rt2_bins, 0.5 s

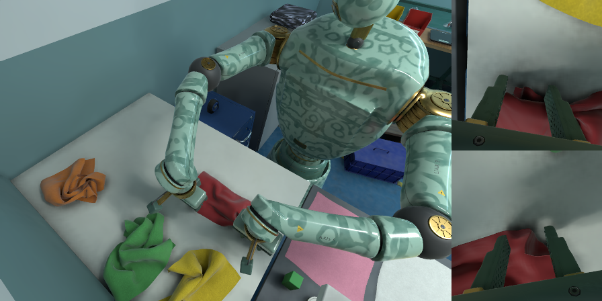R 641 -97 807, -9 -2 -100, 17 -99 1, 41. L 588 104 799, -4 -1 -100, 16 -99 0, 44. Base. Camera 761 140 1405, -45 -41 -79, -71 71 4

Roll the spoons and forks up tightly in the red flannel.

0 128 128 125 128 128 128 159 128 128 125 128 127 128 152 128 128 128
